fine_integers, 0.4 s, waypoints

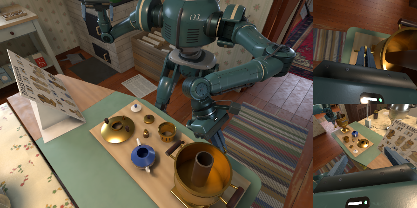R 286 -346 362, 72 52 -46, 63 -77 13, 110. L 581 336 170, 17 55 -82, 95 -30 0, 5. Base. Camera 930 323 672, -60 -36 -71, -47 88 -4
28607,-34640,36245,-23150,-9276,-14710,11000,58089,33553,16963,-21735,-15942,-6866,504,0,0,0

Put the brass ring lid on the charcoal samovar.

28626,-34631,36238,-23151,-9276,-14707,11000,58092,33547,16863,-21732,-15936,-6862,2204,-2,2,0
